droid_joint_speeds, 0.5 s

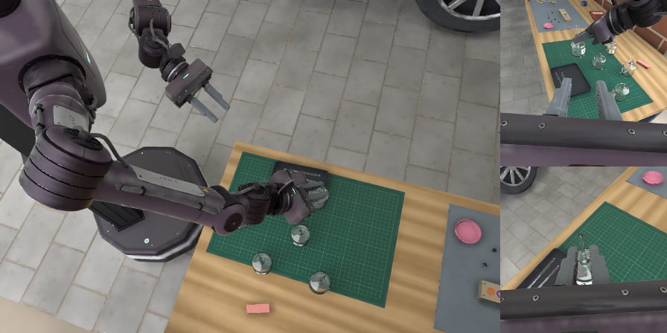R joints -5 126 -50 109 22 -1 -65, 483 -549 127, 80 -2 -61, -3 -100 0, 15. L joints 64 5 -80 111 -27 -43 -100, 358 -292 216, 35 -86 -38, -93 -37 -1, 32. Torso joints 720. Camera 258 -793 971, 12 41 -91, 89 -45 -9

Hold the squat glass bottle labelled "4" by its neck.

[-0.34, -0.54, 0.57, -0.57, -0.43, -0.29, 0.15, 1.00, 0.00, 0.00, 0.00, 0.00, 0.01, 0.00, 0.00, 0.71, 0.001]
